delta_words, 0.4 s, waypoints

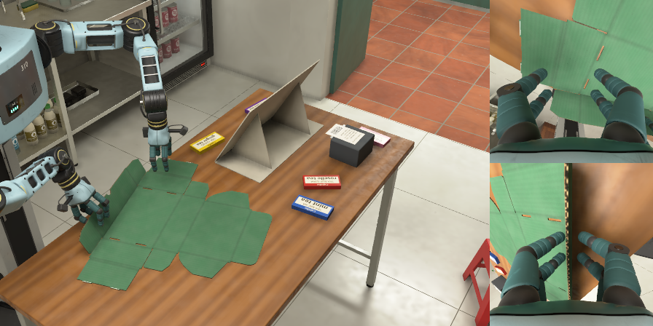R -438 1161 1239, 45 88 -12, -85 47 24, 18, tips 19 -16 131, 19 17 131, -19 17 131, -19 -17 131. L -272 1114 1467, 0 100 0, -1 0 -100, 66, tips 19 40 131, 19 -42 131, -19 -40 131, -19 40 131. Base. Camera 1984, 0 61 79, 100 0 0

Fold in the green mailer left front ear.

R right 0 close 12t500506500i500494500m500494500r500506500 L left 27 up 12 away 16 ccw 20 close 18t500490500i500511500m500508500r500490500 B500500500
